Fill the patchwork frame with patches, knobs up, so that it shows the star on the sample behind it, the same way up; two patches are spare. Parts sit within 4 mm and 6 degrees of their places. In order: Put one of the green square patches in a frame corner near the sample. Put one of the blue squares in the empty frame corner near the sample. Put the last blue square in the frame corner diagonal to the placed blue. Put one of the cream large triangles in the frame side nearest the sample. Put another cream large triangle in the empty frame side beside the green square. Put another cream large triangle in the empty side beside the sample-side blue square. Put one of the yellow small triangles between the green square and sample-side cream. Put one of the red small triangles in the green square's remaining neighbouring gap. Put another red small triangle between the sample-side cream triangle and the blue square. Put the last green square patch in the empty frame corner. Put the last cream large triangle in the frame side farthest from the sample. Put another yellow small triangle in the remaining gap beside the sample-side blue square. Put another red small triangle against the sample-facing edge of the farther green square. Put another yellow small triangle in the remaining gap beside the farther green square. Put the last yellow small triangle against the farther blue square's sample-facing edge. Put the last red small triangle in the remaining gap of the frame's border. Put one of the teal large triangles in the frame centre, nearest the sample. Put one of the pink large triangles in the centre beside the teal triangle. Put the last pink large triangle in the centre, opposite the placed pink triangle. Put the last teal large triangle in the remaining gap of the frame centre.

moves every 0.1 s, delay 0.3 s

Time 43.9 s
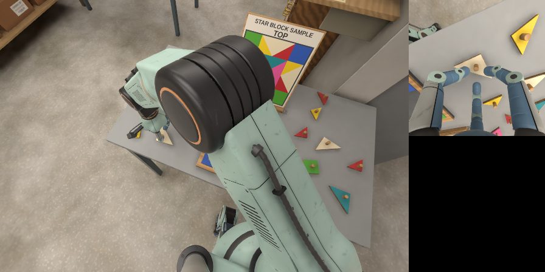C567 R455665323500600500469500595031t500477646i520512647m480511646e503543280 E521567

R500510500t500504500i496497500m504498500
R500505500t500504500i495498500m504498500
Rt500504500i495498500m504498500
Rt500504500i495498500m504498500
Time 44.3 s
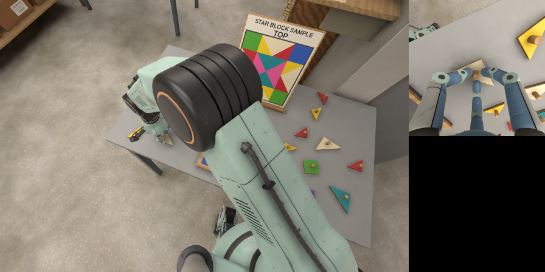C567 R455671323500600500469500595019t500482646i515508647m485509646e501547281 E521567

Rt500504500i495497500m504498500
R500499500t500501500i499499500m501499500
R500494500t500504497i494496496m506496496
R500487500t500508495i489493492m511493493
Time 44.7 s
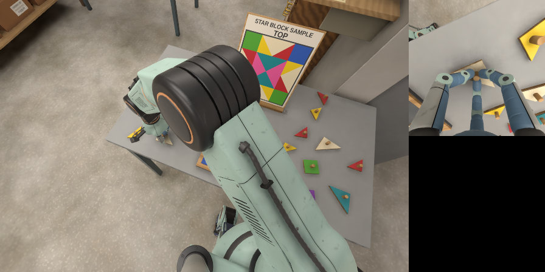C567 R455672323500600500469500595010t500487647i510506647m488507647e501548282 E521567

R501475500500499500500t500511494i486492491m514492491
R504468499500496500500i487493492m513493492
R512471499500487500500
R520481498500477500500
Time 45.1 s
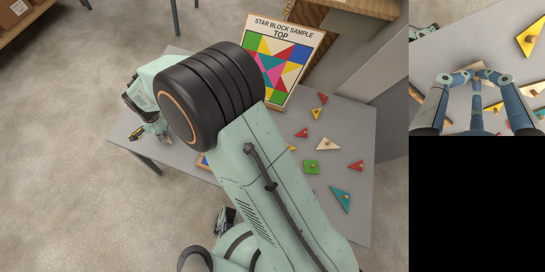C567 R455668323500600500469500595007t500487646i509505646m489506646e501546281 E521567

R528491498500468500500
R533497497499462499500
R535500497499461499500
R534500497500460500500
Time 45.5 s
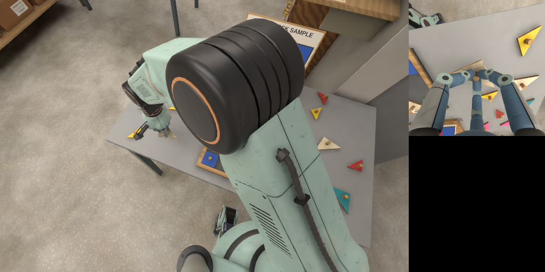C567 R462657322499600501446499584007t500488646i509505646m490506646e507537277 E521567

R535500497500460500500
R535500497499460499500
R534500497499460499500
R534500497500460500500
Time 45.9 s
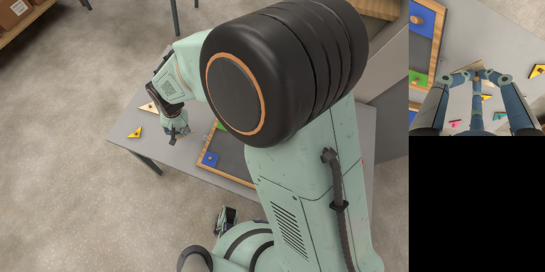C567 R476657321499600501408499540007t500488646i509505646m490506646e515531277 E521567

R535500497500459500500
R534500497500460499500
R534500497500460499500
R534501497499461500500
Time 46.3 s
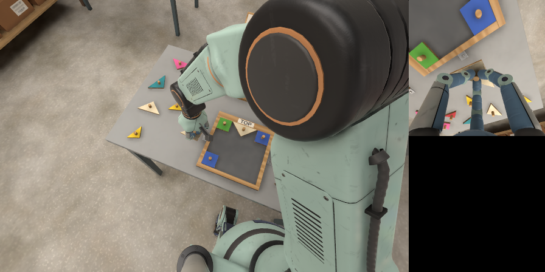C567 R490657320499600500401499489007t500488646i509505646m490506646e524527276 E521567

R530505497499465500500
R524510498500472499500
R515517498500482499500i488493492m512492492
R506521499500491500500
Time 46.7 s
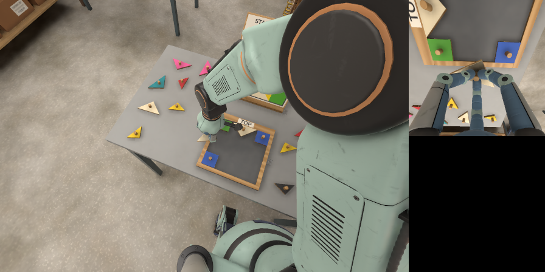C567 R506658319499600500428499431007t500488646i509505646m490506646e531524276 E521567

R502518500
R500511500
hold
R500501500
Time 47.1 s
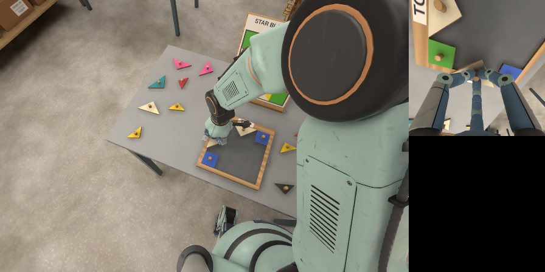C567 R512665318500600500446500416007t500488646i509505646m490506646e533527279 E521567

hold
hold
hold
R500501499500499500500
R500502498500498500500
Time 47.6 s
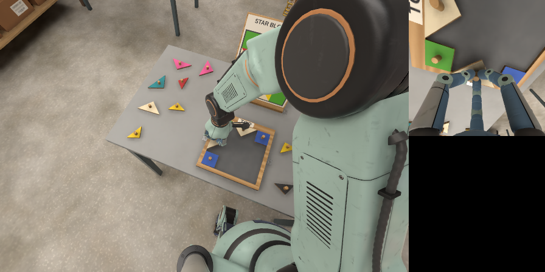C567 R512667319500600500446500416007t500488646i509505646m490506646e533529281 E521567

R500504498
R500505499
R500506500
R499505501
R499505501
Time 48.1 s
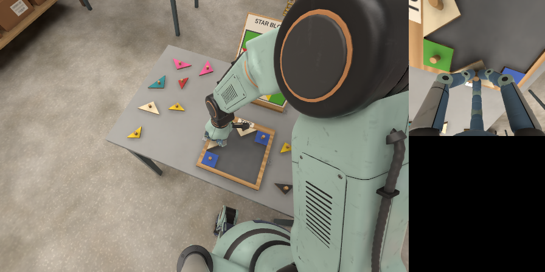C567 R512668318500600500447500415007t500488646i509505646m490506646e532529281 E521567

R499504500
R499503500
R500500500
hold
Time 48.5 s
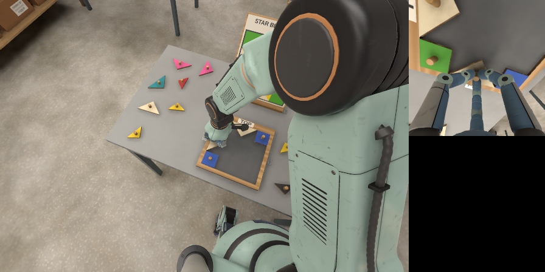C567 R512670318500600500447500415007t500488646i509505646m490506646e532531283 E521567

Ri489492493m511492493
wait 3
Rt500508496i491494495m509494495
R499501500t500503499i497498499m503498499
Rt500499500i501500500m499500500
R500499500t500497500i503502500m497502500
R500495500t500495500i504502500m496503500
R500488500t500490500i510506500m491505500
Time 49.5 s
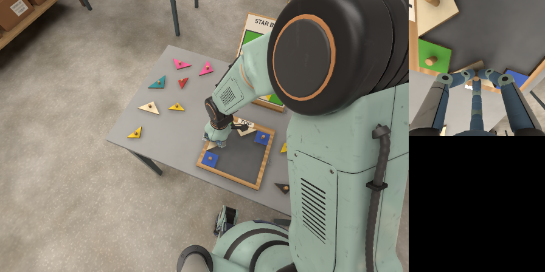C567 R512671318500600500447500415008t500487646i510505646m489506646e531531283 E521567

R502478500500501500500t500493500
R507471500500504500500i506504500
R521475499500513500500
R536484499500522500500
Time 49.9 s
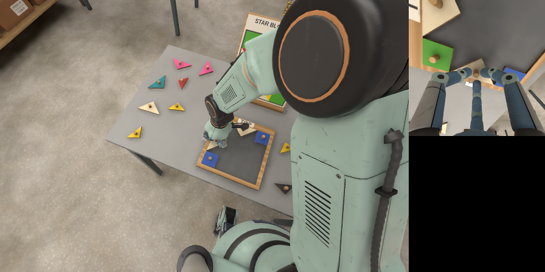C567 R512667318500600500447500415024t500479646i516509646m483510646e532529281 E521567

R548492500500530500500
R557497499500535499500
R561500499500537499500
R562500499500538500500
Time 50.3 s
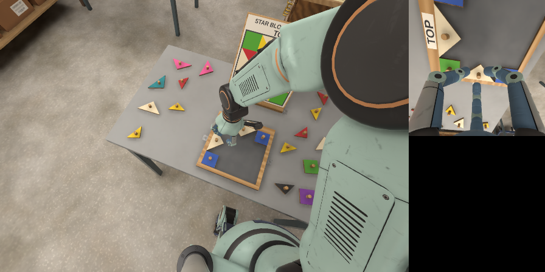C567 R523658318499600500428500430031t500477646i520512646m479512646e539522275 E521567

R561500499500538500500
R561500499499539499500
R561500499499539499500
R562501499500538499500
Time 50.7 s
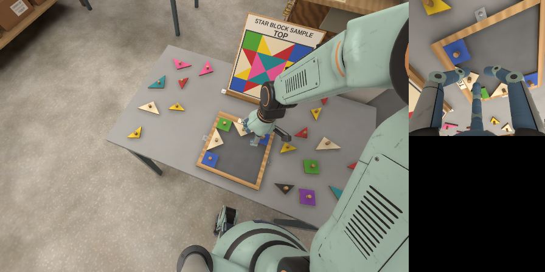C567 R546657318499600501404499472031t500477646i520512646m479512646e552520273 E521567

R562501499500538499500
R561500499500538499500
R562500499500538499500
R561500499500538499500
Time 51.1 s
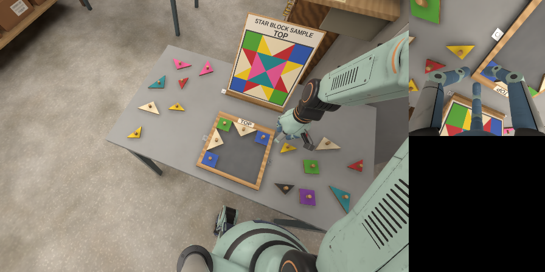C567 R573657318499600500405499530031t500477646i520512646m479512646e564521273 E521567

R561500499500538499500
R560501499500537499500
R553504499499533499500
R541508500499526499500
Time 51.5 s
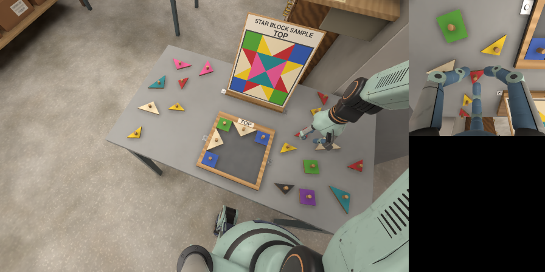C567 R603657317499600501442499581031t500477646i520512646m479512646e577524272 E521567

R527513500500516499500
R511515500500507499500
R503512500
R500508500
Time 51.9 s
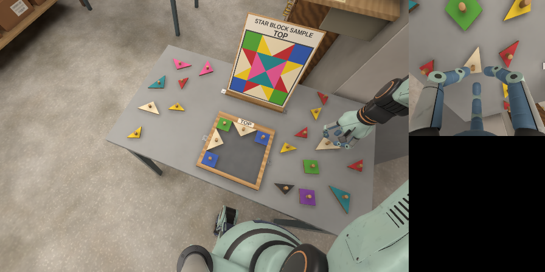C567 R622659317499600500480500598031t500477646i520512646m479512646e588530273 E521567

hold
hold
hold
R500508501t500504500i496498500m503499500
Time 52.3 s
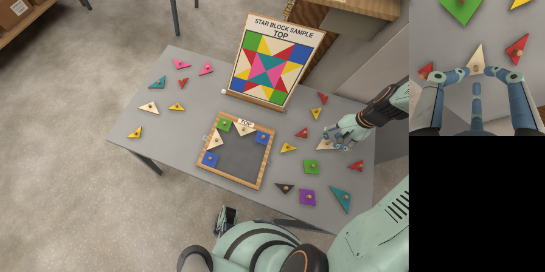C567 R626664317500600500486500599031t500477646i520512646m479512646e591534275 E521567

R502515501
R502517500t500504500i496498500m503498500
R501515500501500500500t500504500i496497500m503498500
R500510500t500504500i496497500m503498500
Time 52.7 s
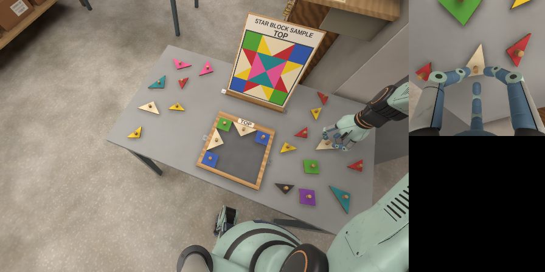C567 R626667317500600500486500599027t500479646i519511646m480511646e592534276 E521567

R500505500t500504500i496497500m503498500
Rt500504500i496498500m503498500
Rt500504500i496498500m503498500
Rt500504500i496498500m504498500
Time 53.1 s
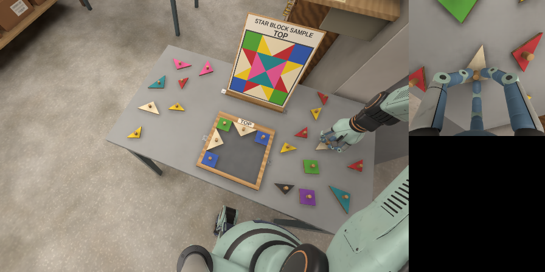C567 R626672317500600500486500599019t500484646i514508647m484509646e594538278 E521567

R500499500t500504501i496497500
R500493500t500501499i498499498m502499499
R499486500t500505497i492496495m507496496
R498475500500499500500t500509494i488493492m512493493
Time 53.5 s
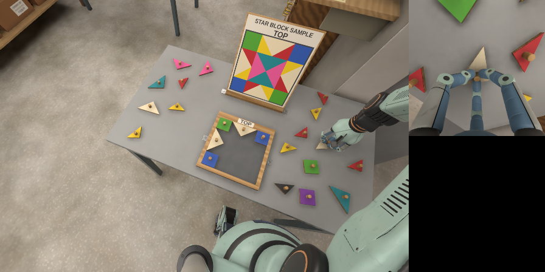C567 R626672317500600500486500599010t500488647i510506647m487507647e594539278 E521567

R493468499500497500500t500510495i487492492m513493493
R479472496500491500500
R464481493499485500500m512493493
R451491490499479500500i487494492
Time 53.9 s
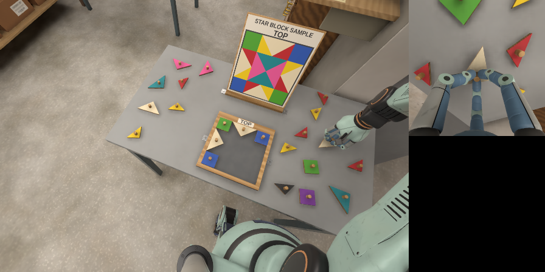C567 R625664317500600501485499599007t500490646i509505646m488507646e592535276 E521567

R442497489500475501500
R439500488500473501500
R439500488500473501500
R439500488499473501500
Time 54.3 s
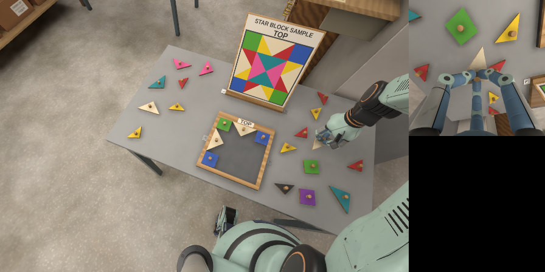C567 R611657314501600500465500594007t500490646i509505646m488507646e582525271 E521567

R439500488499473500500
R439500489500474500500
R439501489500474501500
R447506490500477501500
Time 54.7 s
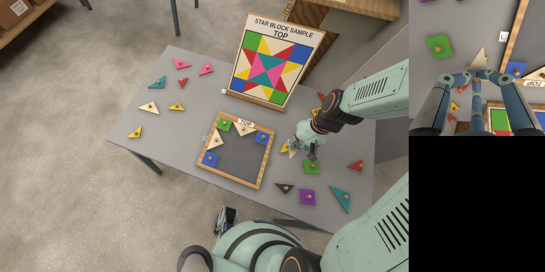C567 R582657308501600500427500569007t500490646i509505646m488507646e570519269 E521567

R457512492500481501500
R473518495500488501500
R488521498500495501500
R496517500
